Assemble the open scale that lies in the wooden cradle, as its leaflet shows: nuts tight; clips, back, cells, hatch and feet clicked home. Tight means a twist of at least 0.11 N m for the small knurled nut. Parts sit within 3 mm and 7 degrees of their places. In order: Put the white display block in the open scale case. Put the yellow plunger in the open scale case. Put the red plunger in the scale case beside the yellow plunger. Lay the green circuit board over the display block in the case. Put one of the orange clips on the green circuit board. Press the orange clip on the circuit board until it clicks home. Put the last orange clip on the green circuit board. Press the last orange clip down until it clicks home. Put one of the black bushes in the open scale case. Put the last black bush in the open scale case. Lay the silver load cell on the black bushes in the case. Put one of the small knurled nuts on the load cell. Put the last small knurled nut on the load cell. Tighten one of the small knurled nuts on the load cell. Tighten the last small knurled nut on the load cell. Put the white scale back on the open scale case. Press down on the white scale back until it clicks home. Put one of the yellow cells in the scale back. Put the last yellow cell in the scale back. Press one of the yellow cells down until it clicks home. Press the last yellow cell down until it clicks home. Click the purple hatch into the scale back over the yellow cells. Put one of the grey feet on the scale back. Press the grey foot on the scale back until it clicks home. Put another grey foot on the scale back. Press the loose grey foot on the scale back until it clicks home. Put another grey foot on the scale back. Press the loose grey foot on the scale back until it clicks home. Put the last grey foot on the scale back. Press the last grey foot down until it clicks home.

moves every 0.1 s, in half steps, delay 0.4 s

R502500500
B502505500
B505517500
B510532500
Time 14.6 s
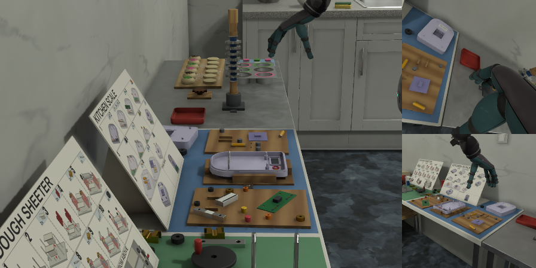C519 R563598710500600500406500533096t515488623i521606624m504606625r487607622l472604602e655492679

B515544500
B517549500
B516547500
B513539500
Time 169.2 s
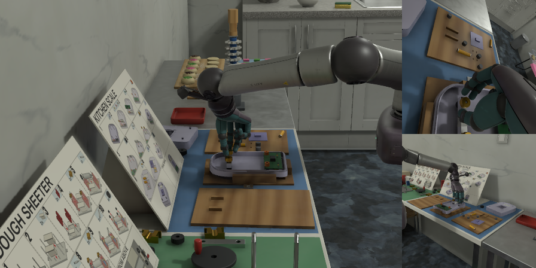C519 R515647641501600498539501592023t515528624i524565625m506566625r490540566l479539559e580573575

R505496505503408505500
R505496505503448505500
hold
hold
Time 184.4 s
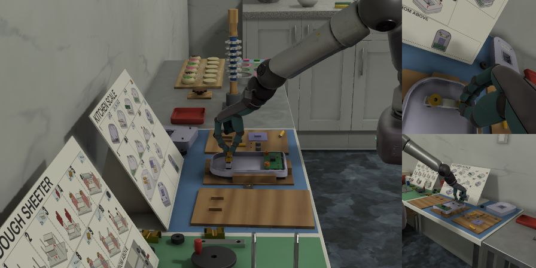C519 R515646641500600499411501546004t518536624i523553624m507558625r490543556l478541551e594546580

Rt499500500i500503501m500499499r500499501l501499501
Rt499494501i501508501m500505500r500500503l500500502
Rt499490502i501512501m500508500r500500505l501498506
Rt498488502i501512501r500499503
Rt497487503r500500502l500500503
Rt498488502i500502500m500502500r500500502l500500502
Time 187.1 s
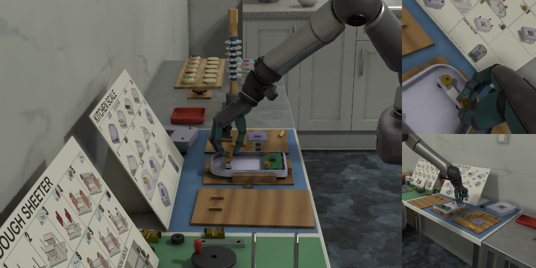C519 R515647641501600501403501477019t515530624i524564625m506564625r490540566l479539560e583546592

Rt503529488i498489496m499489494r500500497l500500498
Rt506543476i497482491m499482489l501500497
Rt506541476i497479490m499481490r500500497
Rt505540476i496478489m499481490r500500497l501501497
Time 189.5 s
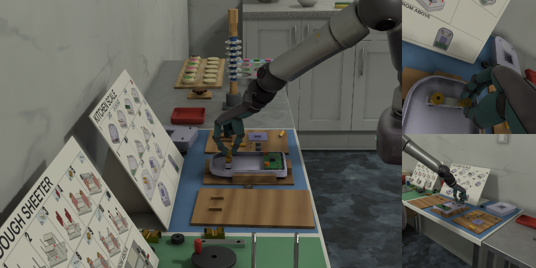C519 R515648640500600500410500544007t508536623i524556624m506561624r490543556l478542551e594546581

R500496502t500498500i500502500m500502500
Rt500496500i500503500m500504500
Rt502491500i500508500m500509500r500499501l500499501
Rt505490501i500509501m500506501r500498504l500500503
Rt506493501r500499503l500499503
Rt504498501i499504501m501501500r500499507l501498506
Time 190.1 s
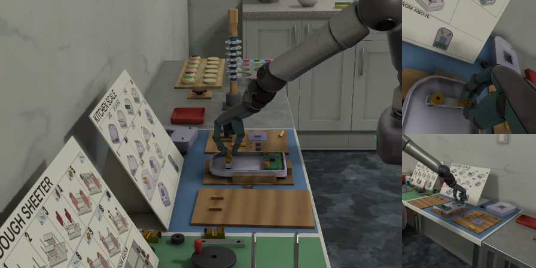C519 R515648640500600500410500544010t507534623i525558624m506561624r490543556l478542551e594546581

Rt503500501m501500500
R504498501l500500503
R504494501r500500502l501500502
R504488503
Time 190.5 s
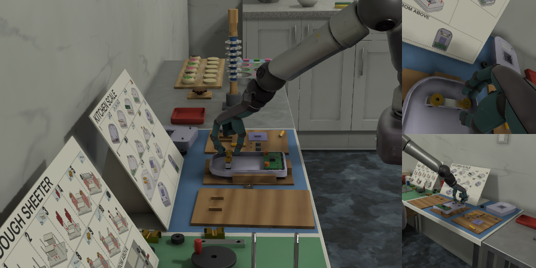C519 R514647640500600500410500545028t512524624i524567624m505569625r490541559l478541554e594547581

R502484502500490500500r500500501
R502488500500468500500e495482521
R502492500500448500500e482480534
R502494500500434500500e471484540
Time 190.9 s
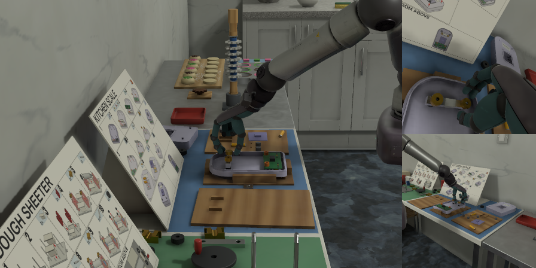C519 R515647640500600500410501545029t515524625i523568625m506569625r490540565l478540558e594546580

R500494498500416500500
R500494498500392500500e443494566
R500492498500374502500
R502492500500362502500
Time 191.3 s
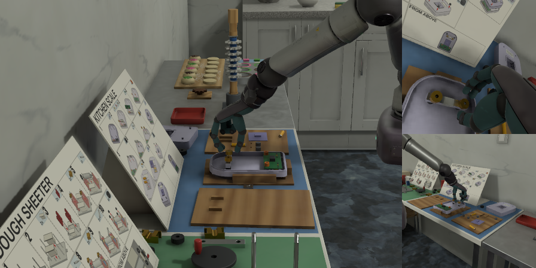C519 R515645640501600500405501531029t515524625i523568625m506569625r490540566l479539559e593544583

R502492498498358502500e421524587
R504492499498358500500e425536579
R504494499498358500500e428546568
R506494501498358500500
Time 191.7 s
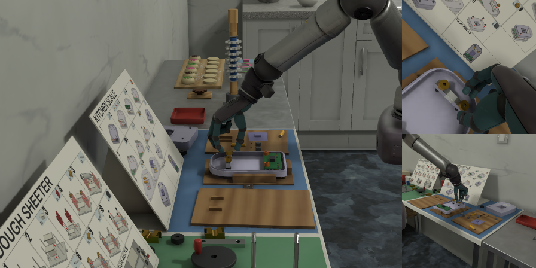C519 R514645640502600501403502476029t515524625i523568625m506569625r490540566l479539559e585542593

R504496499498358498500
R505496493500358498500
R504498488500358498500
R503498484500358498500
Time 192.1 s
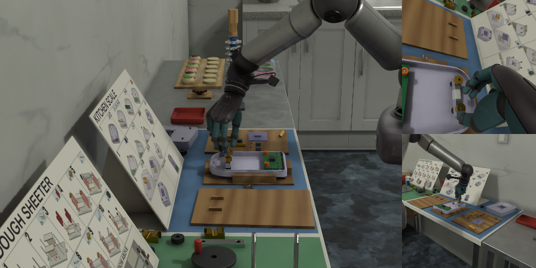C519 R514644639500600501451501413029t515524625i523568625m506569625r490540566l479539559e573547606

R503500484500358498500
R501500482500358498500
R501498482500358498500
R501498482500360498500e515530432
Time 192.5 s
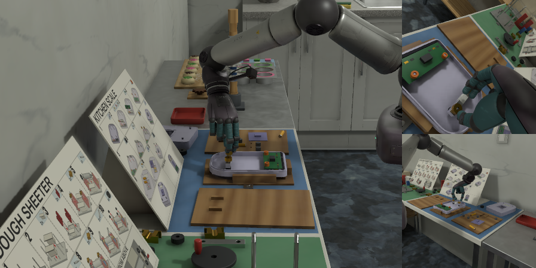C519 R514643638499600501531501405029t515524625i523568625m506569625r490540566l479539559e565555612

R501498482500360500500e530520416
R501498482500358500500e545506406
R501498484500358500500e564508389
R502498486502358498500e582524369
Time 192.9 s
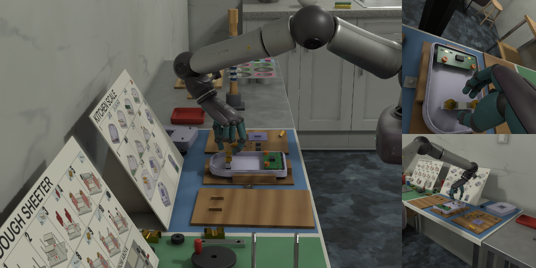C519 R514643635499600500591501458029t515524625i523568625m506569625r490540566l479539559e563562608

R502500488502358500500e598546356
R502498490502358500500e612558358
R501494492502358502500e619554375
R501492492502358502500e618516407
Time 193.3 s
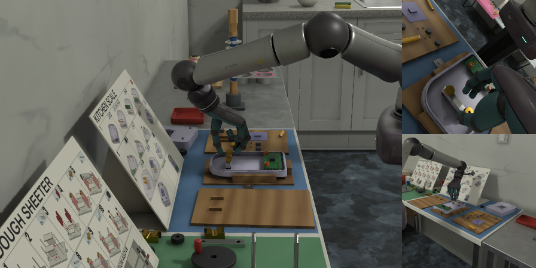C519 R514644632499600499593501537029t515524625i523568625m506569625r490540566l479539559e570563593

R501492492501358504500e608472442
R501494494501358504500
R503496494501362504500
R503498494501368504500
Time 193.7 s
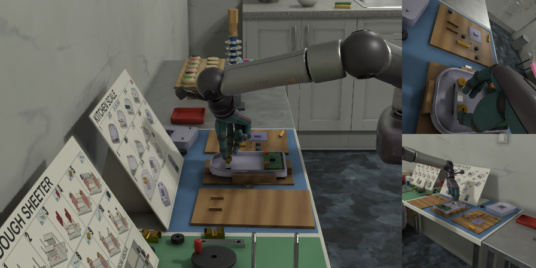C519 R514644629501600498536501593029t515524625i523568625m506569625r490540566l479539559e586571570

R505498495501384504500
R505494497501424504500
R502492498501462506500
hold
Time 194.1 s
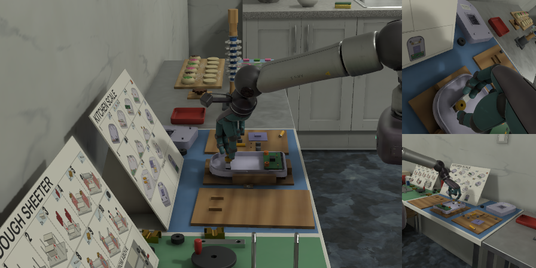C519 R514644628502600498456503590029t515524625i523568625m506569625r490540566l479539559e601561566

R502498500500496502500
hold
hold
R502504502t500504500i500499501m500498500
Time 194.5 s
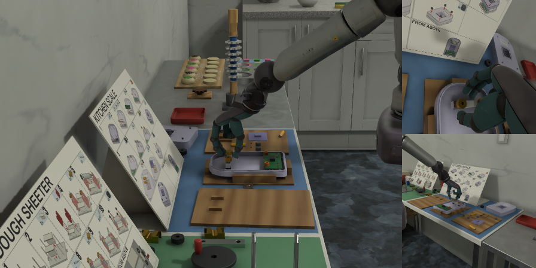C519 R514644627501600500418501557029t515524625i523568625m506569625r490540566l479539559e602539582

R502510502t500506500i500497501m500495500
R502514502t500506500i500496500m500495500
R502514502t500505500i500494500m500495500
R504510503t500505500i500494500m500495500
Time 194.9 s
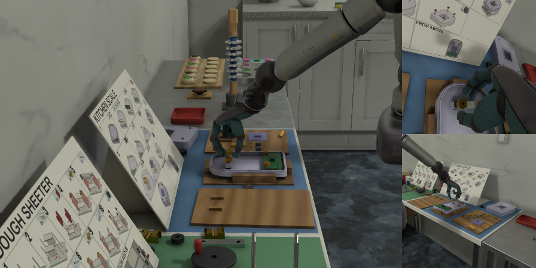C519 R514644627501600500416501555029t515524625i523568625m506569625r490540566l479539559e601538583

Rt500505500i500494500m500495500
Rt500500499i500494500m500495500
R502500502500506500500i500499500m500495500
R502502502500538500500t500506498i500497499m500499499
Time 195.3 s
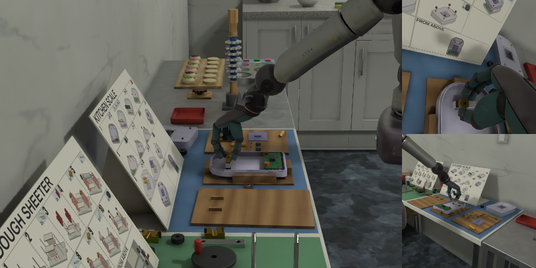C519 R514646627501600500417501555018t515531625i524564626m506563625r490540566l479539559e600539583

R502500500500572500500t501512497i499496498m500499498r500500498l500500498
R500498498500602500500r500500497
R500494498502622502500t502511498m500498499l501500497
R500496500502636502500t504510498i499495499r500500497
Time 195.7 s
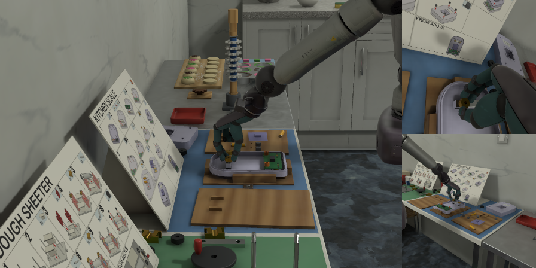C519 R514646627501600500417501556013t515531625i524559626m507558626r490540566l479539559e600539583

R500496502502642500500m499496499r500500497l501501498
R499496504502644500500i499495498l500500498
R499496504502644498500r500500497l500500498
R501496504500644498500
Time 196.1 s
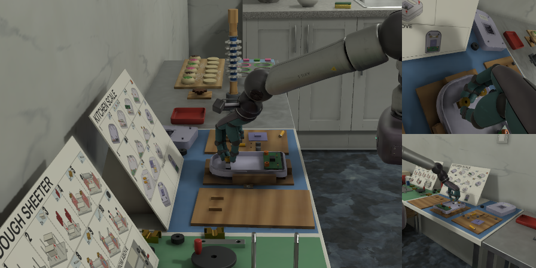C519 R514647627501600498454502589010t513533624i524559625m507559625r490540563l479539557e601563564

R501496504500644498500t505510497r500501497l500501498
R501496504498644500500e395502603
R503498505498646498500e406466617
R503496507498646500500r500501499l500501498e421428629
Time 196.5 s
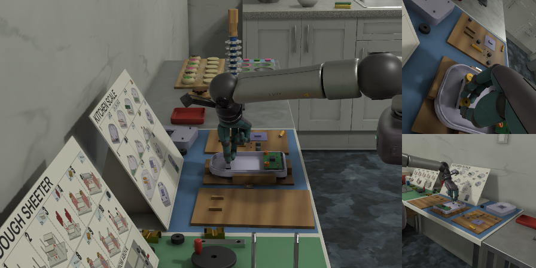C519 R514647627499600499533501594010t513534624i524559625m506559625r490540560l479539554e588581566

R503496507498644500500e438404636
R503494505498644500500e459402629
R502494502498644500500t505510498m500498499r500501499l500501500
R502494502498646500500
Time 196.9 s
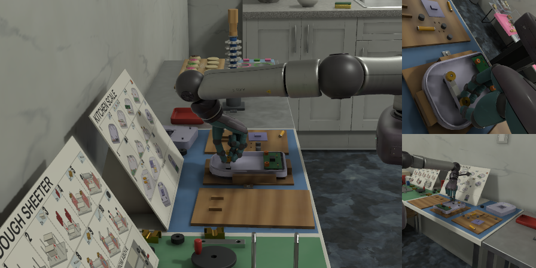C519 R514647627499600500592501540010t513534624i524559625m506558625r490541557l478540552e571582581

R502494502498646500500
R502494502498646502500
R502494502498644502500
R502496502498644502500
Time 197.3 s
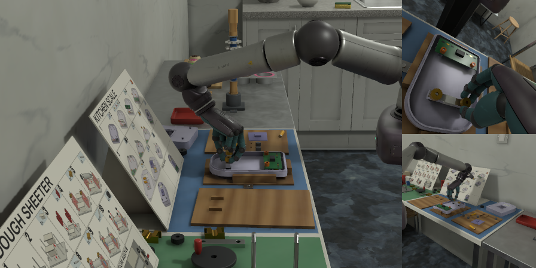C519 R514647627499600501592501460009t514534624i524558625m506558625r490542557l478542551e564567601

R502496502498644502500
R502496502498644502500
R504496501500644502500
R504496503500644502500e580458430
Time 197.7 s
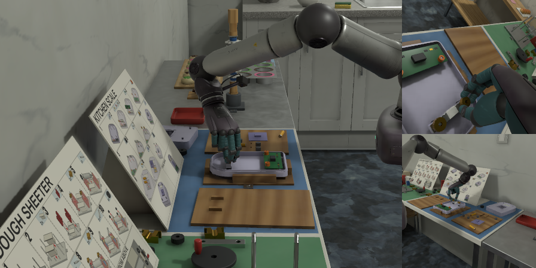C519 R514647627500600502532501405009t516534625i524559625m506559625r490543556l478542551e566558605

R504496503500644502500
R504496503500642502500t501509497i499494498m500497498
R504496503502640502500e594488418
R502494502502618502500e578486442
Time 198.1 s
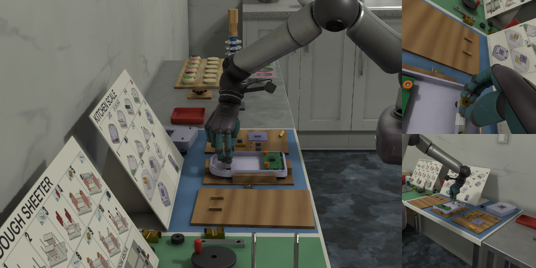C519 R514647627501600501452501412009t516534625i524559625m506558625r490543556l478542551e575549599

R502494502502576502500
R500494502
R500496502502512502500t502507498i498495499m501497499
Rt502506499m501498500r500500501l501499501
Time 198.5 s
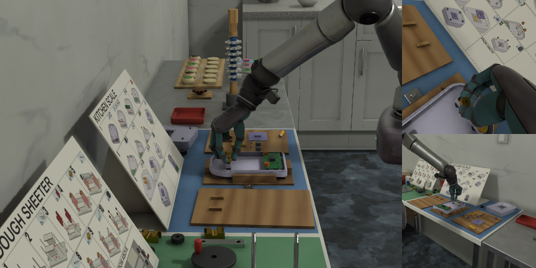C519 R514647627502600500403502476009t515535624i524559625m506558624r490543556l478542551e590544586

Rt502507498i499496499
Rt502506499i499497499
Rt501503499i500499499m500500499
R500498500500494500500t500499500i500501500m500501500r500500499l500501499
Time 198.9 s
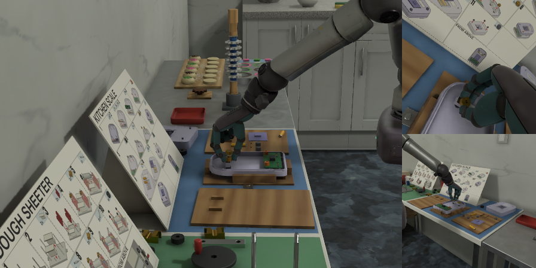C519 R514647627501600500400501509009t515534624i524559625m506558624r490543556l478542551e596543582

R500498500500460498500t500497500i500503500m500503500e474512510
R500500500500418498500t500496500i500505500m500505500
R500500502500384500500t500495499i500506500m500507500r500499502l500498503e424514559
R500498502498366502500t500497499i500504500m500504500r500498506l500499503
R502496502498358502500l501498506e408526581
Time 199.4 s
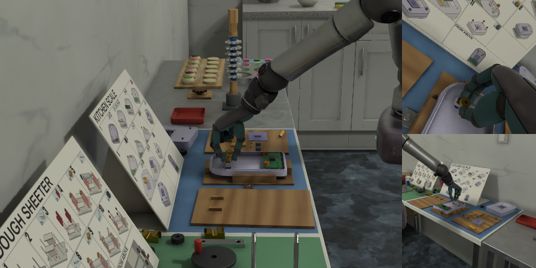C519 R514647627500600500400500509012t515532625i524560625m507559625r490542557l478541552e596543582

R504496503498356502500l500500503
R506498503498356500500t500501500r500500502l500500503
R506498503498356498500r500500502l500500502
R504498503498356498500r500500502e436558548
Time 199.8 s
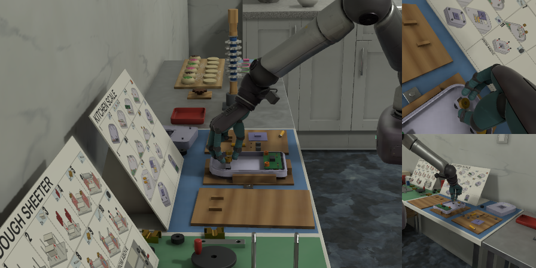C519 R513647627501600501411502455023t515527624i524565625m507565625r490541559l478541553e586545590

R504498503498356498500r500500502
R504498503498356498500r500500502l500500501
R503498505498358498500
R504498503500358498500l501499501
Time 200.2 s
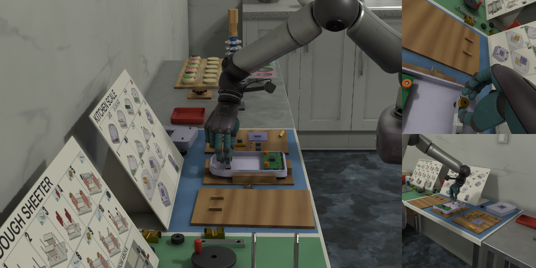C519 R513647627500600502473502404023t515528624i524566625m507565625r490540563l478540558e572551601

R502498502500358498500
R502498500500358498500
R502498500500358498500e515530442
R502498500500358500500e533520422
